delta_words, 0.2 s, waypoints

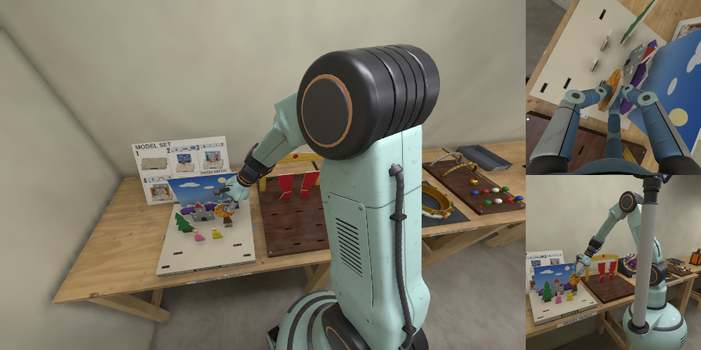R -141 542 387, -53 85 -6, -15 -2 99, 0, tips 0 -10 146, 6 5 146, -5 5 145. Base. Camera 700, 0 70 71, 100 0 0

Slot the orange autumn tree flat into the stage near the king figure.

R down 6 tipaway 0 open 23t501523485i476482478m525484479 B500500500
